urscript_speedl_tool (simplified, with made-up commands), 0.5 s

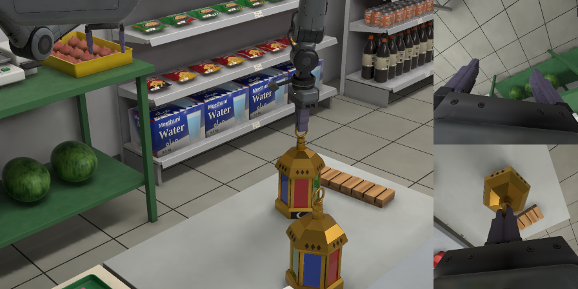R 229 719 1615, 0 100 0, -34 0 94, 5. L -379 570 1947, 0 100 0, -100 0 -7, 94. Base. Camera 998, -1 43 90, 100 3 0

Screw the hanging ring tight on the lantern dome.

right: speedl(in_tool([0.000, 0.000, -0.001, 0.00, 0.00, 0.00]), a=5)
right: rq_move(96)
left: speedl(in_tool([0.000, 0.000, 0.000, 0.00, 0.00, 0.00]), a=5)
left: rq_move(0)
set_base([0.000, 0.000, 0.000])
